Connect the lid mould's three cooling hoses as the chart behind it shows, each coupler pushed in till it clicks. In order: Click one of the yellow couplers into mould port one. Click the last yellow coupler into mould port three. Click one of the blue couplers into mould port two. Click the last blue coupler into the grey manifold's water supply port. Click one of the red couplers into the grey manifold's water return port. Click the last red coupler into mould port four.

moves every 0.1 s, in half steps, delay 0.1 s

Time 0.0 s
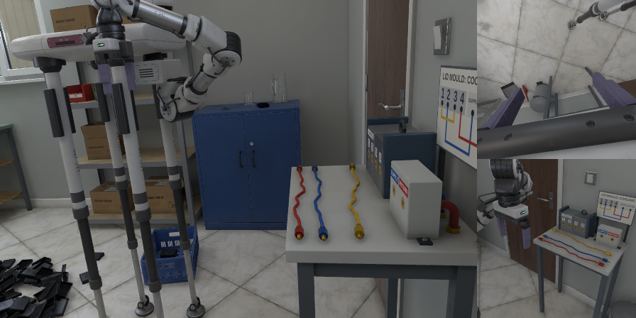C515 R425514488500600500522500597110e496492530

hold
B501498500
B502492500
B504484500
B506476500
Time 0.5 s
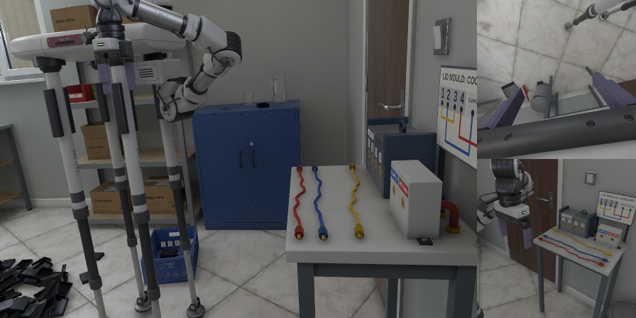C515 R426513486500600500522500597110e496492529

B507470500
B508465500
B509462500
B510460500
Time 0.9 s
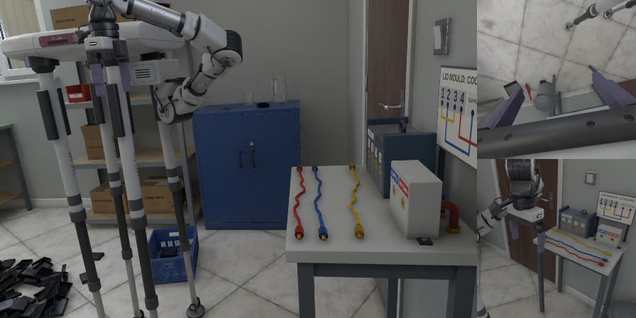C515 R426513473500600500522500597110e496492517

B510460500
B510462500
B509466500
B507471499
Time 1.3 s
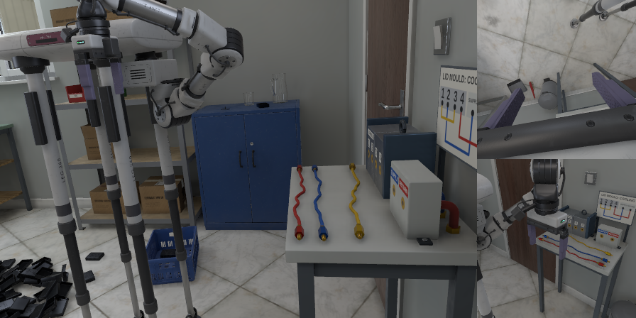C515 R426514455500600500522500597110e496492500

B505478499
B503485500
B502493501
hold
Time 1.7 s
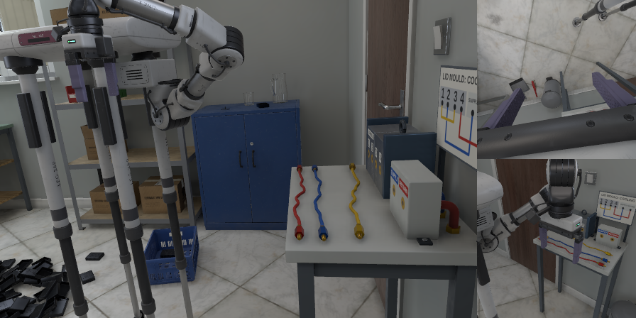C515 R426514447500600500522500597110e496492489

hold
hold
hold
hold
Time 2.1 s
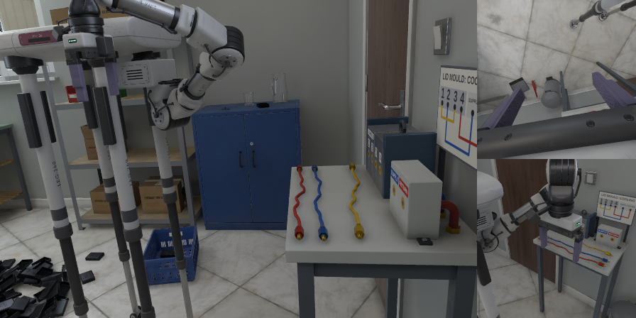C515 R426513447500600500522500597110e497492489

hold
R509504504501478504500
R522508510501454506500
R545514519500438510500
R563520528499432512494
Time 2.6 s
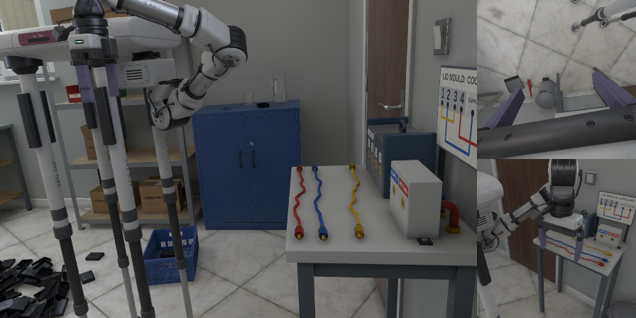C515 R428514448498600500507500600110e499492492

R582526534499428512500
R593530539497426512489
R599532541495426511500
R600532539496428509492
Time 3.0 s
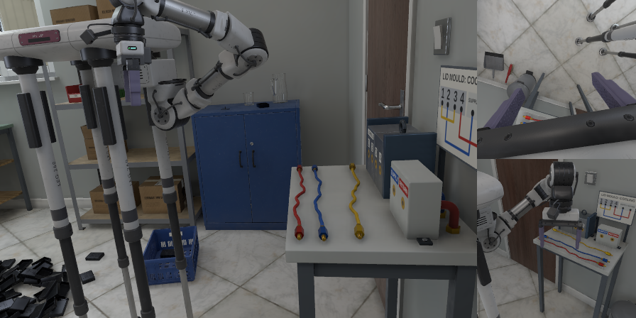C515 R444520454491599495457501590102e515494511

R600532539494428509500
R602534537492428506495e540530625
R604534540490428506500
R602534537491428504495
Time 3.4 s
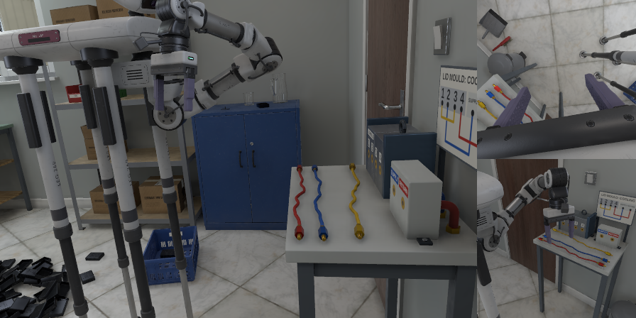C515 R465526463489598484417500556089e526500537

R602532539489428503500
R604532540489428502495
R605534540490428500500
R605534540490428498495e480518598
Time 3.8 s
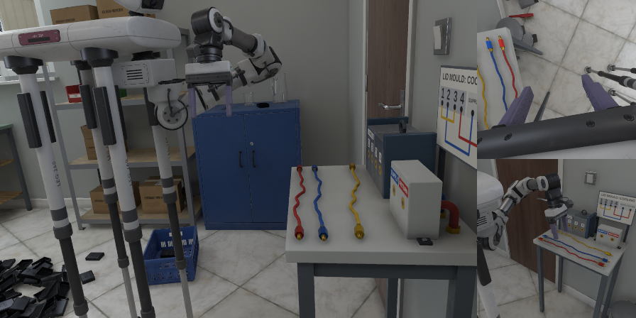C515 R487533471498596472400500506079e527505564

R605534540488428497500
R607536543489428495495
R606536544491428494500
R606536544492426492495
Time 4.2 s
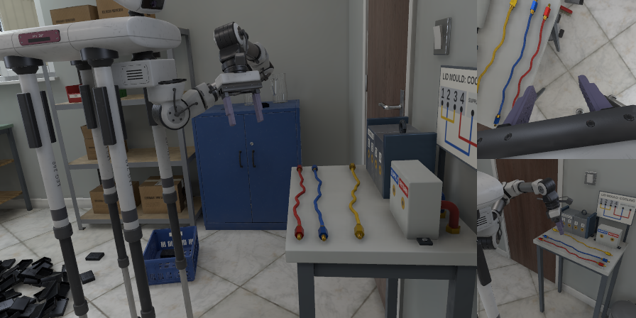C515 R509541480516593468411500455069e522508583

R606536544492426492500
R606536546494428490495
R604536548495428488500e488492514
R603538550497428487497e508520500
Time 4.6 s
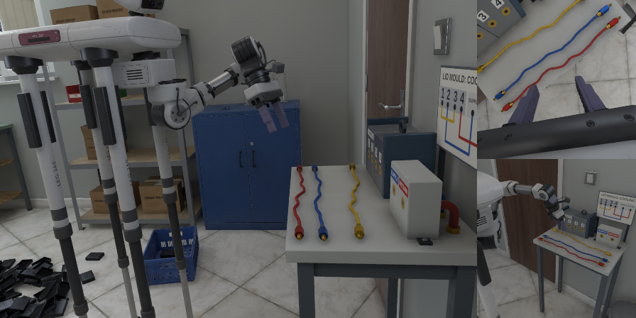C515 R531549489536590477446500416059e516506593

R603540550499426487500e517522490
R603540550499426487500
R599540551501428488500
R596542552503428488500
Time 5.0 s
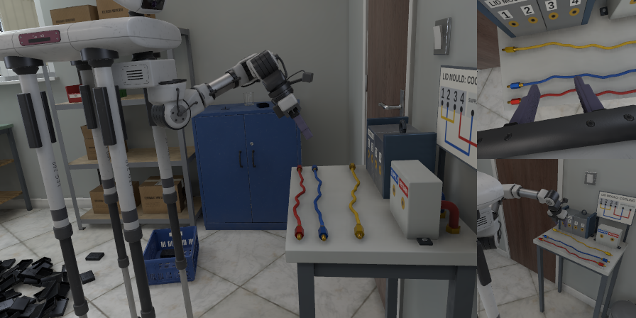C515 R553557500550586498496500400056e517508591

R594544552505426487500
R592546551505426487500
R589550550507428489500
R583556549509430490500
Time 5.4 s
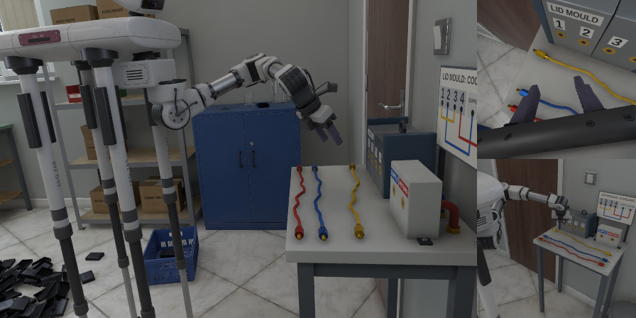C515 R573566511551582527547500412056e522509583

R566560543508438492500
R544560531508450494500
R522548518505470497500
R511534507
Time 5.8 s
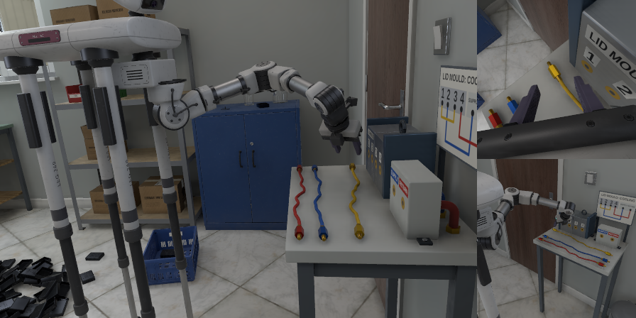C515 R587578521537577551581500441056e529517572

R503518503
hold
hold
hold
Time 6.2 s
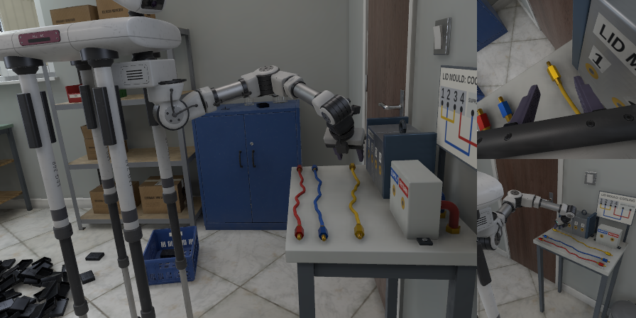C515 R588583522535577554584500445056e530520570

R502506509500502500497
R505514520500502500494
R509526531
R510534535500500500491
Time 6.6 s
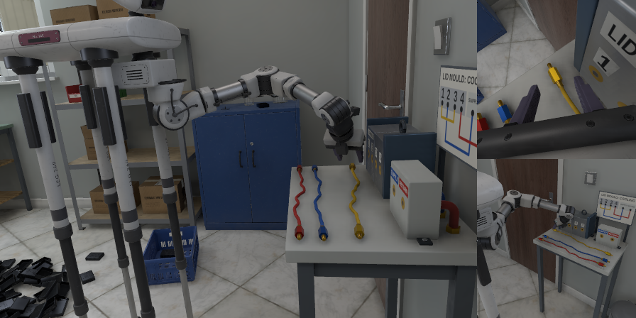C515 R589585525535577554583500445056e529520572

R509536529
R509532523
R507524512
R504516507
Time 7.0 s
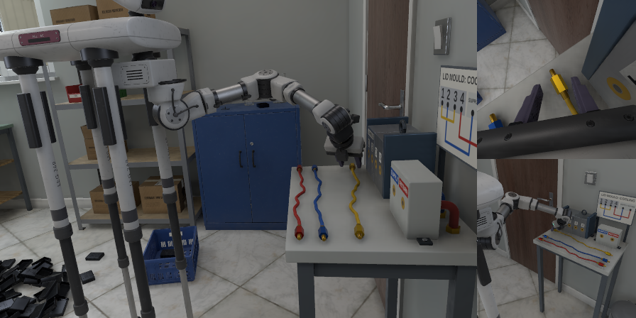C515 R591592530535577554583500445047e529523576

hold
hold
R500502500500500500486
hold
hold
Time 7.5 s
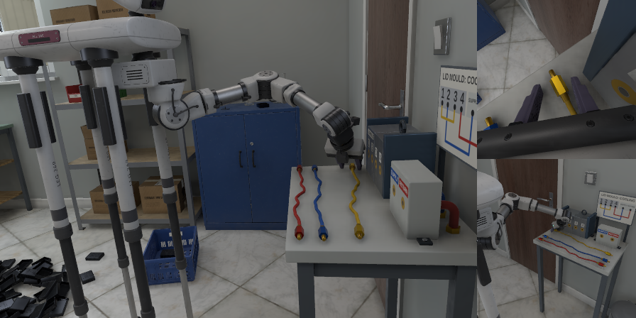C515 R591593531536577554583500445046e529524576

hold
R502500500500500500467
hold
hold
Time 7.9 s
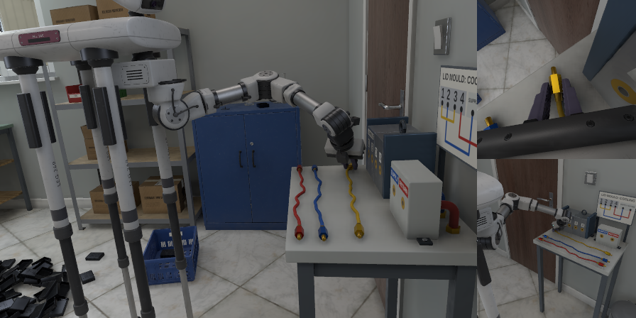C515 R591593531536577554583500444019e529524576

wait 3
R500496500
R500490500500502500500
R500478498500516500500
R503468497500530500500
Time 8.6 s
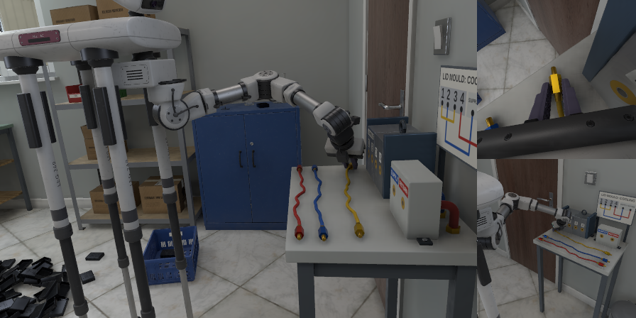C515 R591592531536577553583500444018e529524576

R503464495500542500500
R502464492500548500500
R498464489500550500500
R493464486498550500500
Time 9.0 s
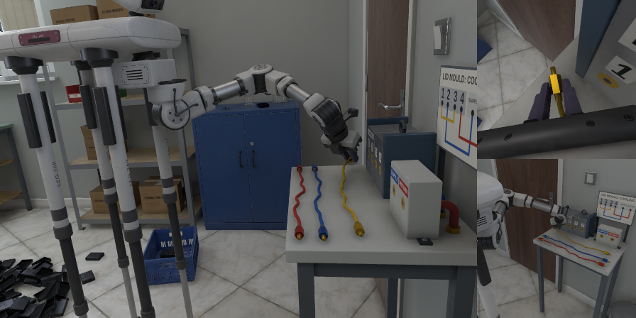C515 R592585530549576542565500424020e525517584

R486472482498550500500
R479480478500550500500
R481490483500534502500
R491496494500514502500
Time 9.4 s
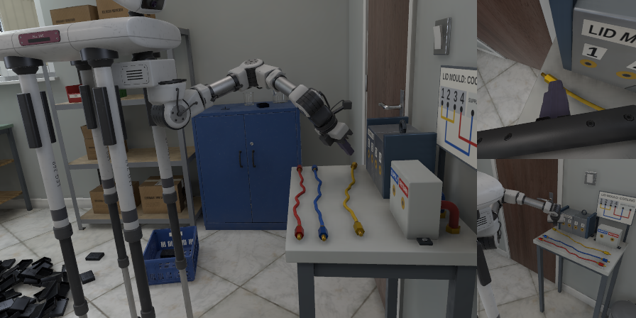C515 R589579526561576521533500406000e518513593

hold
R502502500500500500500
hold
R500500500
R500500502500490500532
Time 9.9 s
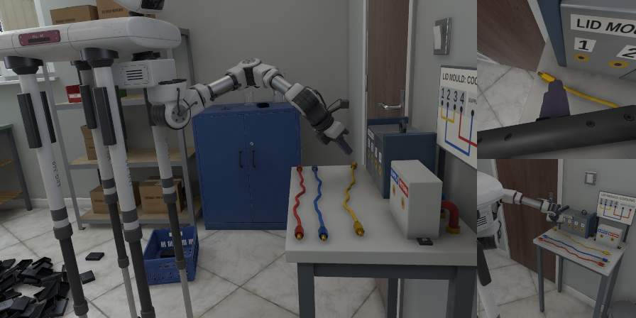C515 R588579525562577517527500404000e516512595

R499502504500474500500
R497506503500460500540
R496510501500450500540
R498510501502444500540
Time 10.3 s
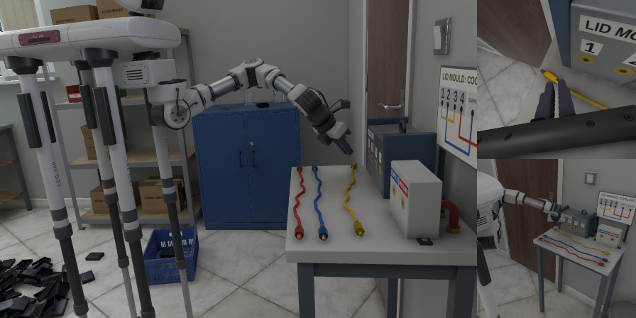C515 R588579526558577527542500409014e519513591

R496510501502444500536
R496508501500448500500
R495506503500456498500
R496502501500470498500
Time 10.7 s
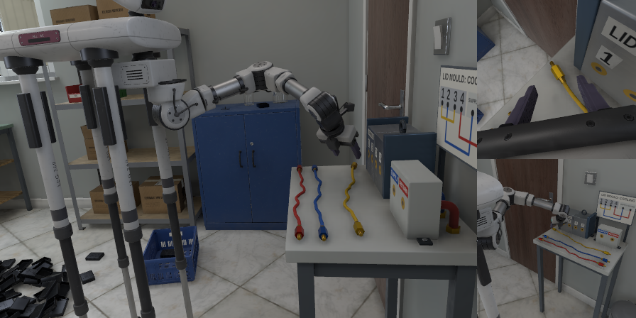C515 R587581526543577547574500432065e526516579

R498502500500486500500
R500500500
hold
hold
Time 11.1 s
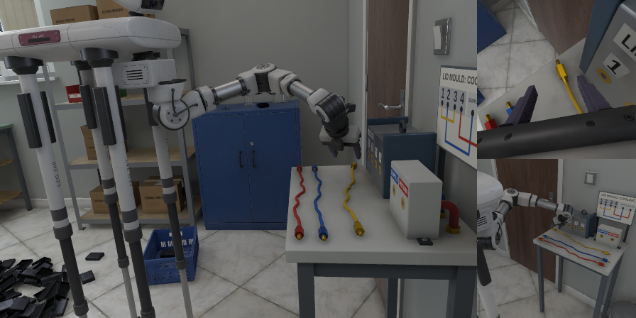C515 R586582526536577553582500443065e528518575

R506508508500502500494
R513518515500502500489
R519530525500502500500
R522538528500504500485
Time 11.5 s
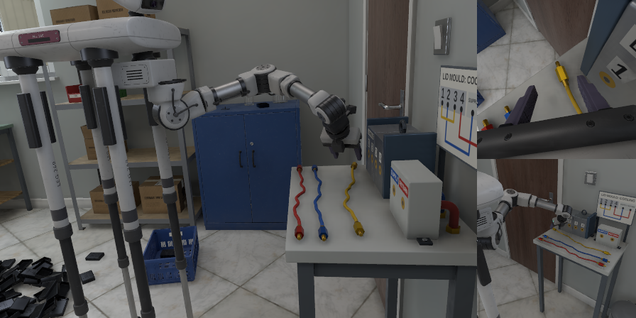C515 R588584528537577552582500443063e528518576

R519538525
R514534518
R507526512500502500500
R504516507
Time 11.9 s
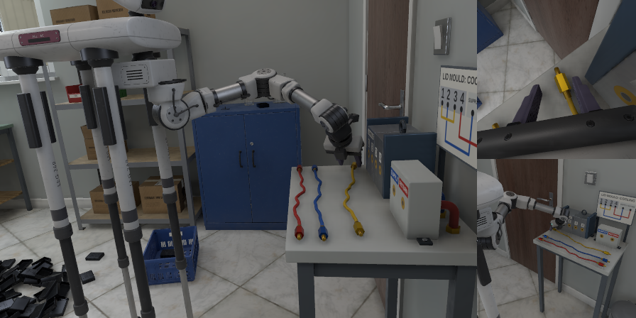C515 R592592533538577552581500441050e528522579

R503508503
hold
R500502500
R500502500500500500460
R500502500500500500460
R500502500500500500460
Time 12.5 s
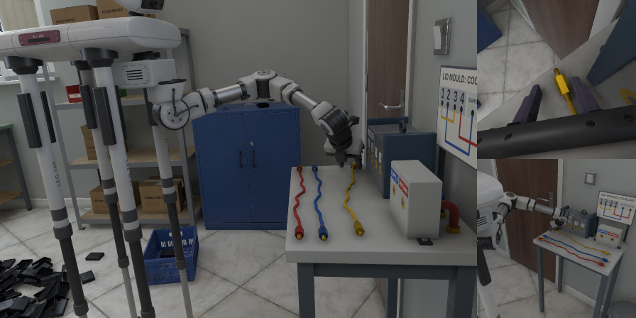C515 R592593534538577552581500441050e528523579

hold
R500502500500500500460
R500502502500500500467
hold
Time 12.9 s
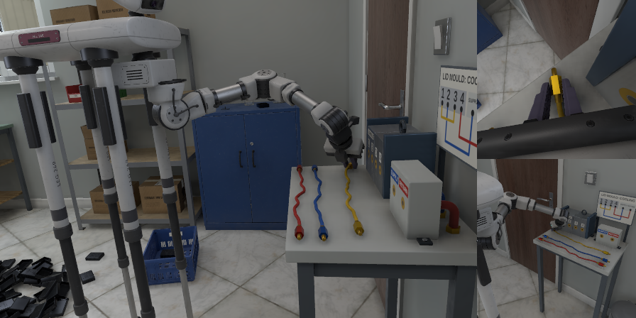C515 R592593534538576552581500441019e528523579

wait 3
R500496500
R500488500500502500500
R502476499500514500500
R503466497500528500500
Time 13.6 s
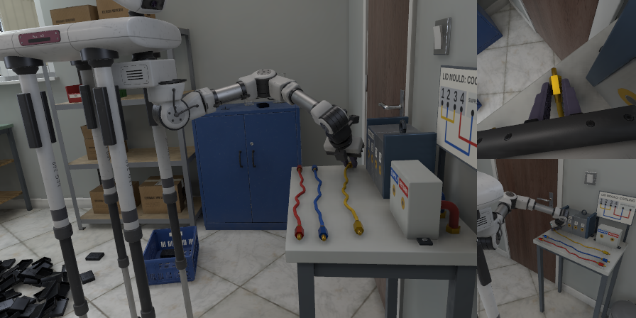C515 R592592534539577551580500440018e527523579

R503460495500540500500
R500462492500546500500
R495462486498548500500
R490466481498548500500
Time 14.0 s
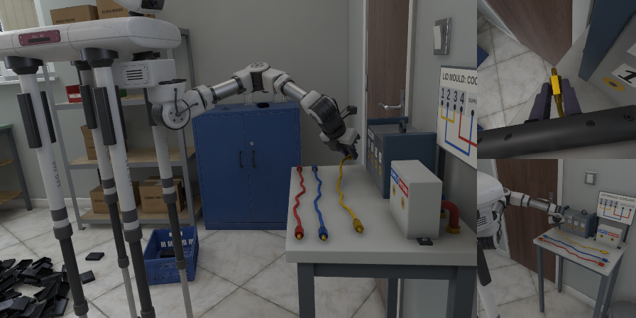C515 R592584532552576538559500419018e523517586

R483474475500548500500
R478482472500548500500
R473492469500548500500
R473498467500548502500
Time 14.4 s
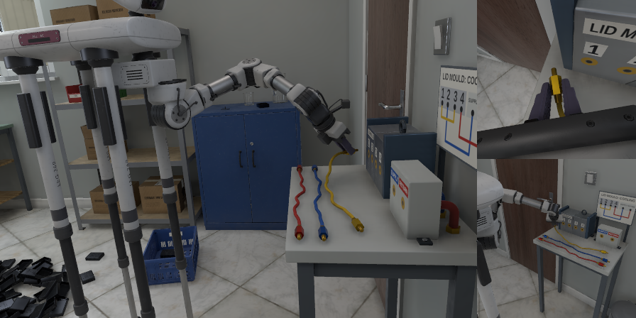C515 R589579527562576518528500404018e516512595

R484502463500548502500
R498502465498548500500e482502524
R511502474498542500500
R516500485500532500500
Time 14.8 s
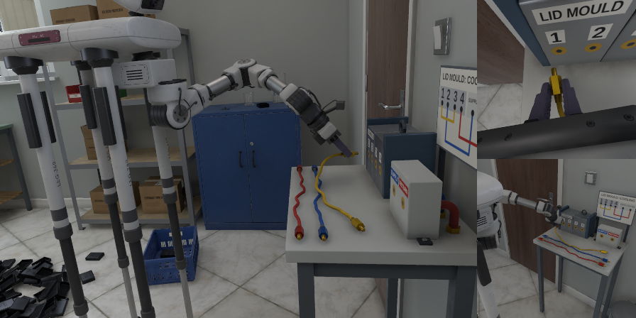C515 R586579520564576496493500400018e512512601

R516500494500518500500
R511500497
hold
hold
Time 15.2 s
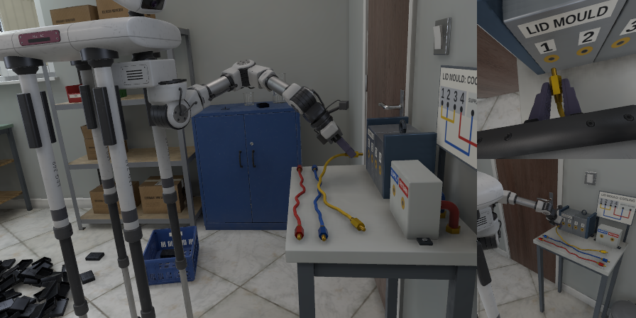C515 R589579518563577489482500402018e511513603

hold
R506498499
R511498498
R513500499
R511500498
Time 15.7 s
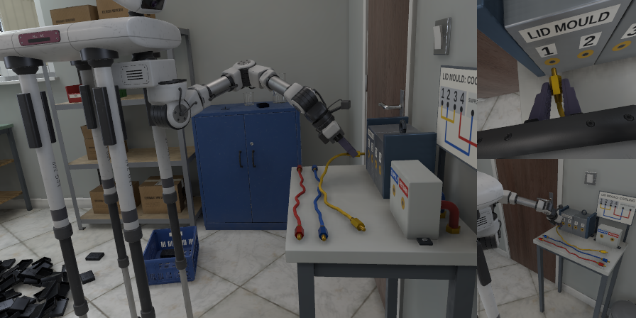C515 R591579518563577489482500402018e511513602

R511500498
R513500499
R513500499
R513500497
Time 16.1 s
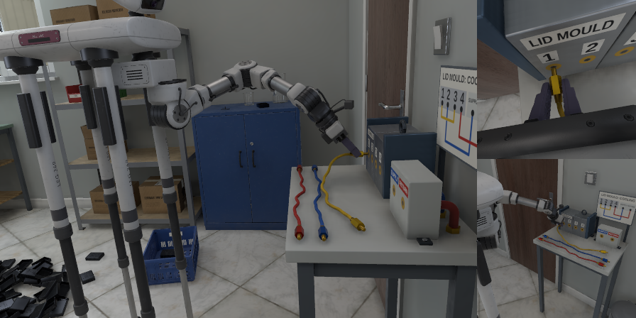C515 R593579518563577489482500402018e512514601

R511500497
R511500498
R511500498
hold
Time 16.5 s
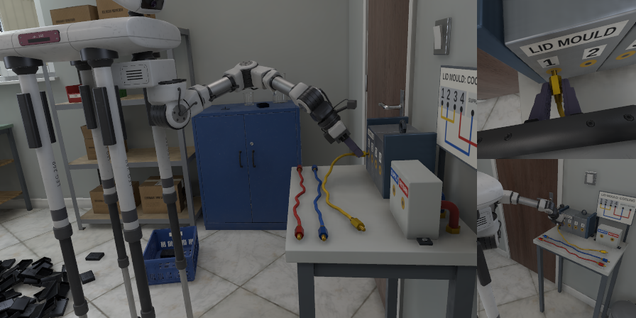C515 R594579518563577489482500402018e513514600

hold
R517500498
R526500496
R530500495
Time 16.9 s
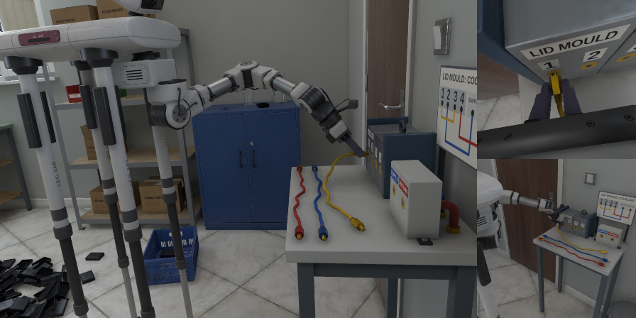C515 R596579517562577489482500402018e514514600

R534500496
R534500496
hold
hold
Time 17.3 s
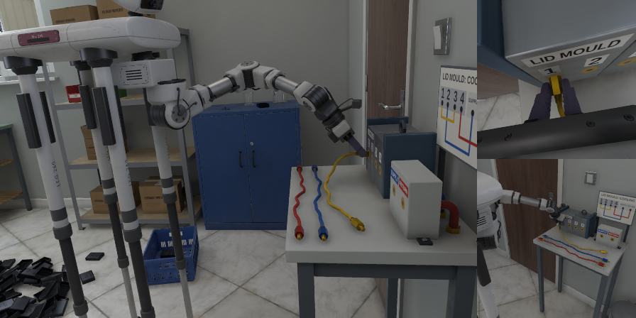C515 R597579517561578489482500402018e515515598

R515500499
R506500501
R500500502
R496500501
hold
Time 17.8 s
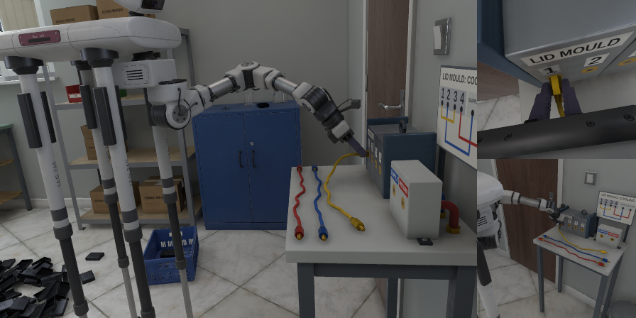C515 R597579517563577489482500402018e515515599

hold
R498500501500500500516
hold
R498500500
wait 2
